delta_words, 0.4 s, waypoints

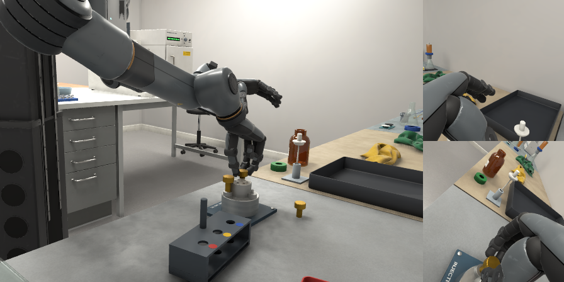R 80 242 814, 0 100 -1, 74 1 67, 16, tips 18 31 122, 25 62 124, 6 64 124, -13 41 58. L 163 121 1128, 45 64 -62, -89 33 -31, 96, tips 17 13 122, 29 -106 123, 6 -107 125, -18 -107 121. Base. Camera 337, 1 21 98, 100 -4 0

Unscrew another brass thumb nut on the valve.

R right 2 near 2 ccw 34 close 15t501526490i499489496m500486495r500500499 L away 1 tipaway 0 B500500500
